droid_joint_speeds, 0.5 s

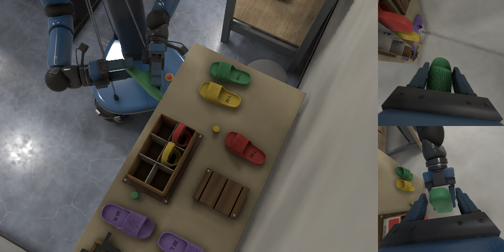R joints 2 1 109 -92 93 -155, 436 -6 309, 1 100 -6, 9 6 99, 69. L joints -27 -18 126 145 27 128, 507 61 297, 98 -21 -8, 10 7 99, 57. Torso joints 745. Base. Camera 1005 59 1367, -31 7 -95, 21 98 0

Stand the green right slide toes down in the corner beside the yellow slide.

[-0.03, 0.00, 0.00, 0.00, -0.02, -0.01, 0.52, 0.00, 0.00, 0.00, 0.01, 0.00, 0.00, 0.43, 0.000, 0.000, 0.000, 0.000]
